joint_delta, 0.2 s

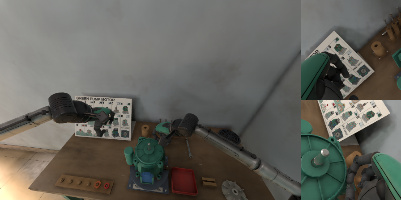R joints 44 35 -60 110 43 -66 18, 438 -6 211, 0 -1 -100, 71 71 0, 0, tips 17 36 107, 24 55 108, 7 45 71, -10 41 63, -21 40 57. L joints 24 75 -25 137 53 -71 46, 401 231 317, 1 -1 -100, -99 15 -1, 21, tips 17 -22 106, 17 -72 107, 7 -43 74, -10 -40 66, -21 -39 60. Torso joints 375. Base. Camera 98 10 692, 82 9 -57, 11 -99 0

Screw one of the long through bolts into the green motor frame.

R499501500500500500500502t503496499i494505500m500500500r500500499l500500500 L501498499500499498500501i500500500m500499499r500500499l501500499
